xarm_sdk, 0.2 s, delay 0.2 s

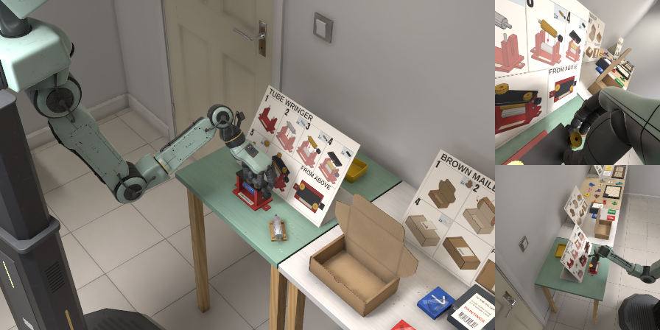R 557 -267 105, 0 0 -100, 13 -99 0, 38, tips 19 28 148, 31 84 150, 8 85 150, -13 48 80. Base. Camera -604 -1173 1479, 58 48 -66, 63 -78 0
arm.set_servo_cartesian([556.5, -267.1, 105.3, 179.8, -0.1, 7.3])
arm.set_gripper_position(279)
arm.move_thumb(19.3, 27.6, 148.2)
arm.move_index(30.5, 84.4, 149.7)
arm.move_middle(7.8, 84.7, 149.5)
arm.move_ring(-13.5, 48.5, 79.9)
base.move(0.0, 0.0, 0.0)

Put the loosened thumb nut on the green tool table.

arm.set_servo_cartesian([556.6, -267.2, 105.0, 179.8, 0.0, 7.4])
arm.set_gripper_position(219)
arm.move_thumb(19.3, 31.6, 148.2)
arm.move_index(30.5, 80.4, 149.7)
arm.move_middle(7.8, 80.7, 149.5)
arm.move_ring(-13.5, 48.5, 79.2)
